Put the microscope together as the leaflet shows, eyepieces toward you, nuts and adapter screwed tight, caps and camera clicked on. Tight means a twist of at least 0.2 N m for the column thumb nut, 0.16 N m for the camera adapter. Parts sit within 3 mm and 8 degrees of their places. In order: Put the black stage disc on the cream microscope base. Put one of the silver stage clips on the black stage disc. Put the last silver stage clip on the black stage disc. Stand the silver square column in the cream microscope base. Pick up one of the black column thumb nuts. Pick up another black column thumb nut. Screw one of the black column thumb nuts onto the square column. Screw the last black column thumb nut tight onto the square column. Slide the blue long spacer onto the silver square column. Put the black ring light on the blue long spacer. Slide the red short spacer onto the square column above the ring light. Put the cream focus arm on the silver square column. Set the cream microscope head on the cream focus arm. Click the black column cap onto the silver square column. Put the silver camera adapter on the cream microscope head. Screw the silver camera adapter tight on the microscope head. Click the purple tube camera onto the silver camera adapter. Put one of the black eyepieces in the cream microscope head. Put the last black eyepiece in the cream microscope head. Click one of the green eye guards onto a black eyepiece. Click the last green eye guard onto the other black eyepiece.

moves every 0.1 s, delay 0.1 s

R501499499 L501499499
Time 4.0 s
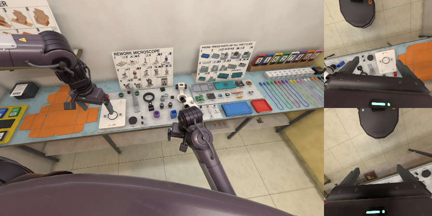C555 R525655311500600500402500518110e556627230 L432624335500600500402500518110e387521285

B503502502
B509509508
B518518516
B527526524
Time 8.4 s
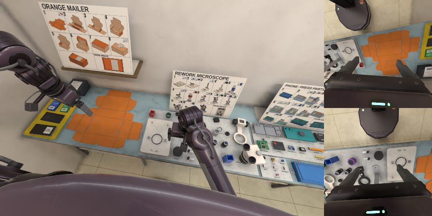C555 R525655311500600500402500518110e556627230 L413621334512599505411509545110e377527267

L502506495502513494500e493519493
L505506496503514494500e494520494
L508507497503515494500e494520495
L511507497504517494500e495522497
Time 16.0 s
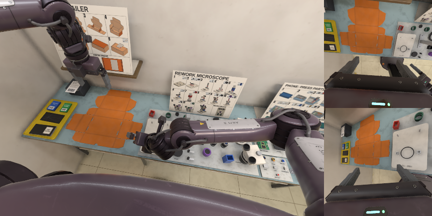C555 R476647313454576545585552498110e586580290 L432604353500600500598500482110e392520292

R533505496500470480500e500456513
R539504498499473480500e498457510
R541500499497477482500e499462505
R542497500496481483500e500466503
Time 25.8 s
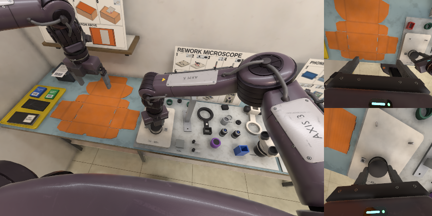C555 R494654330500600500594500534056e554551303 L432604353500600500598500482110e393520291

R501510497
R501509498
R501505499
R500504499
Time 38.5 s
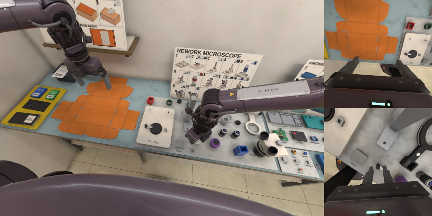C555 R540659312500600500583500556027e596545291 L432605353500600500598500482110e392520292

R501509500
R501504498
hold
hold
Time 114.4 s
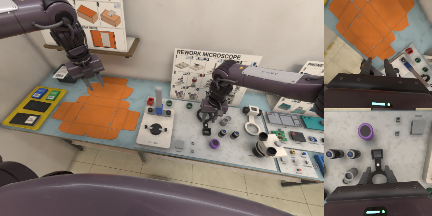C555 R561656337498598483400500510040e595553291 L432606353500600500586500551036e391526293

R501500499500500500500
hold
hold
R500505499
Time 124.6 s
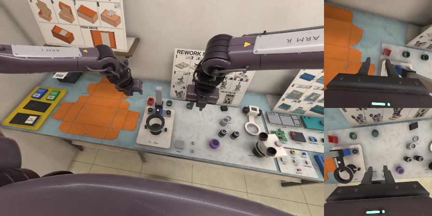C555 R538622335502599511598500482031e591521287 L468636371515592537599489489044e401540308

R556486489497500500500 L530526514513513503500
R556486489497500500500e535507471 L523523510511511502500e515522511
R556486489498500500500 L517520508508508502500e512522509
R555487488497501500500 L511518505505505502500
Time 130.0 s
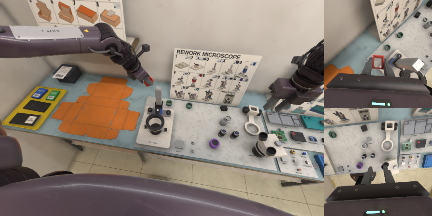C555 R603606322500600500598500482031e621522251 L486618376541589522546500411030e406533310

L518472471499528496500
L520477468500525494500
L518480470501522494500
L515486475501518495500
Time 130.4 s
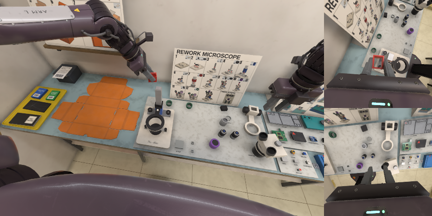C555 R603606322500600500598500482031e620522251 L493605365552586501505498400030e406527308

L512492480501514495500
L508500487500509496500
L503507493500504498500
L501506497
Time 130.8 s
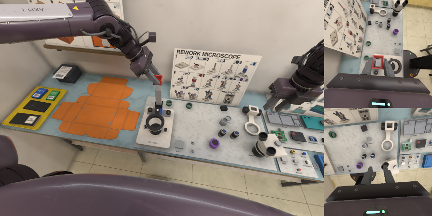C555 R603606322500600500598500482031e620522251 L498601357556582490483500401030e406527308

L499502498
hold
hold
hold
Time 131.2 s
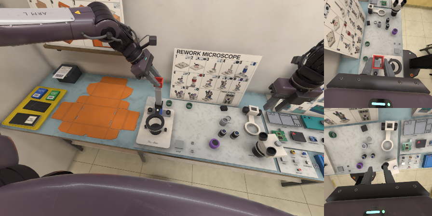C555 R603606322500600500598500482031e621522251 L499603356557582490482500402030e406528308

hold
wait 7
L499505499
L499511499
L499510499
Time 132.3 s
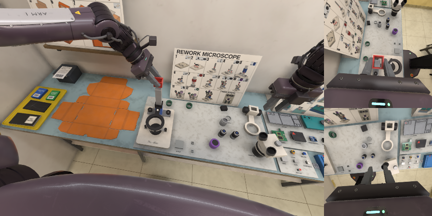C555 R603606322500600500598500482031e620522251 L499604356557582490482500402030e406528308

L499506499
L499505499
L499505498
L500506499
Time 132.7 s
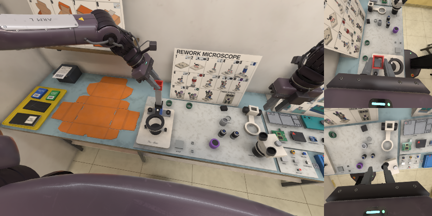C555 R603606322500600500598500482031e621522251 L498608356557582490482500402030e406530309

L500507499
L499510499e506501504
L499514498
L500519499
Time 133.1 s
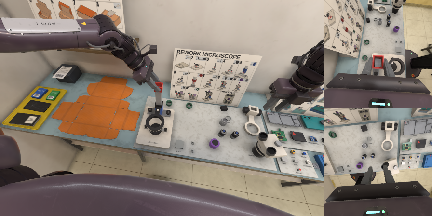C555 R603606322500600500598500482031e621522251 L499612356557582490482500402030e407531309

L499525499
L499527499
L499527499
L499527499
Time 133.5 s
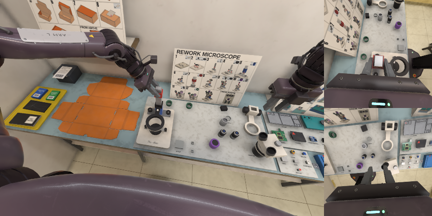C555 R603606322500600500598500482031e621522251 L499622356557582489482500402030e408535312

L499526498
L500519498
L499512499
L499507499
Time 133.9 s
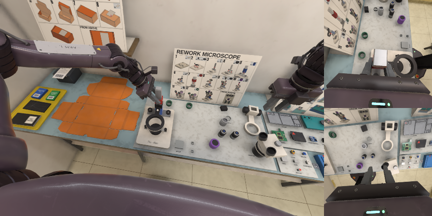C555 R603606322500600500598500482031e621522250 L499633356557582490482500402030e410540314

L499505499
hold
L499500499
hold
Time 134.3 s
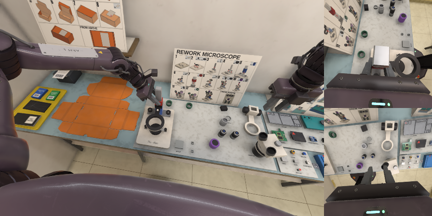C555 R603606322500600500598500482031e621522251 L498636356557582490482500402030e410542314

hold
R499499499500500500510 L499500499500500500514
L500500499500501500510
hold
hold
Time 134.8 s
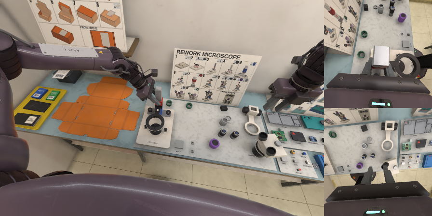C555 R603606322500600500598500482032e621522251 L499636356557582489481500402031e410542314

hold
L499499499
R501502500 L496495499
R505508504500501500500 L492488500
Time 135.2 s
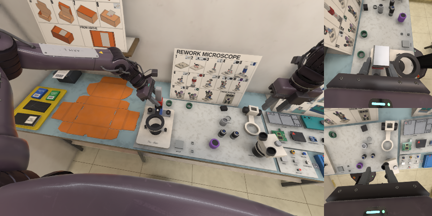C555 R603606322500600500598500482041e620522251 L498636356557582489481500402040e410542314

R509516509 L484480501500499501500e489496493
R513524514500502499500 L475472501499497502500e483492488
R518532519501503499500 L464470500497493506500
R522538523501503500500e496525527 L452474497494488512500
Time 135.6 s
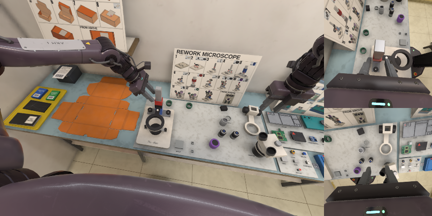C555 R609615327500600500598500479041e620524255 L490626357555583491485499401040e404539310

R524541524500503500500e496532528 L446478496493484517500e486486485
R524542523500503500500e492533529 L444481495493481519500e488491487
R522540522501503500500e489529527 L443483493494480518500e490489487
R518536519e488529525 L443483493496479518500
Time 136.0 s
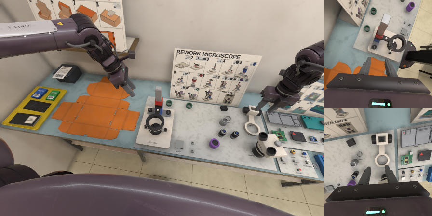C555 R619634338500600499597500475041e617536267 L466616356535594494513489401040e396532302

R514530515501502499500e489527521 L445483494497480518500
R510526510e487520519 L451485494498482516500
R506521507501501500500e489515514 L458487495499484514500e499490493
R503515503 L465489496500487511500e500491495
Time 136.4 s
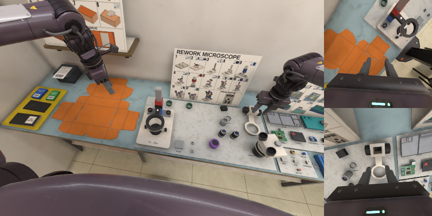C555 R625647344500600500596500472041e613547276 L444610354513599498543493410040e392528296

R502509500 L473491497501490509500
L480494497501492507500
L488496498500495504500
hold
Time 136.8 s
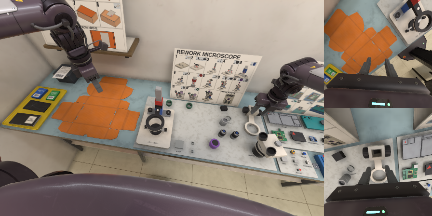C555 R626651345500600500596500472041e612550277 L433607353501600500556500417040e390526293

hold
hold
L500499498
hold
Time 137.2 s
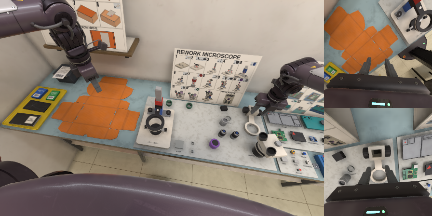C555 R626651345500600500596500472041e612550277 L432606353500600500557500418040e390525293

hold
hold
R500504499
R500510499
R500517498
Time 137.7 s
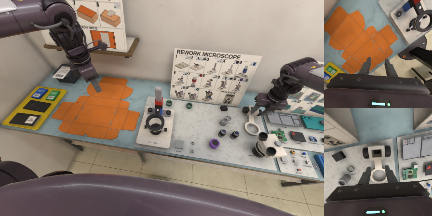C555 R626651345500600500596500472041e611550278 L432606353500600500557500418040e390525293

R500522498
R500524498
R499523498
R499517499
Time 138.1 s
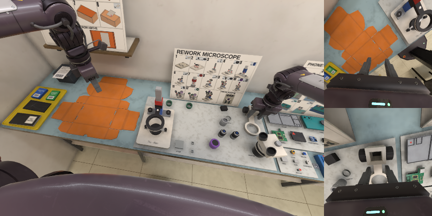C555 R626661345500600500596500472041e609556280 L432606353500600500557500417040e390525293

R500510499
R500504498
hold
hold
